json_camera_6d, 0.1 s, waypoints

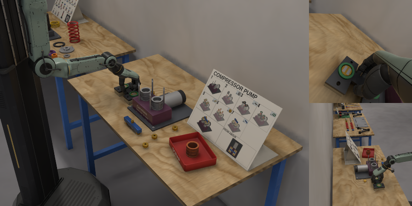R -141 -69 2097, 0 84 54, 83 -31 47, 28, tips 19 33 149, 31 80 150, 8 80 150, -14 48 80. Base. Camera 1103, -1 -84 -54
{"arm": {"position": [-0.141, -0.069, 2.097], "rotation": [-0.562, -0.442, 0.699, 0.827, -0.306, 0.472], "gripper": 0.028, "thumb": [0.019, 0.033, 0.149], "index": [0.031, 0.080, 0.150], "middle": [0.008, 0.080, 0.150], "ring": [-0.014, 0.048, 0.080]}, "base": [0.000, 0.000, 0.000]}

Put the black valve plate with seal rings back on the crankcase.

{"arm": {"position": [-0.141, -0.069, 2.097], "rotation": [-0.562, -0.442, 0.699, 0.827, -0.305, 0.472], "gripper": 0.012, "thumb": [0.021, 0.047, 0.145], "index": [0.030, 0.074, 0.148], "middle": [0.008, 0.074, 0.147], "ring": [-0.014, 0.048, 0.077]}, "base": [-0.001, 0.000, 0.000]}
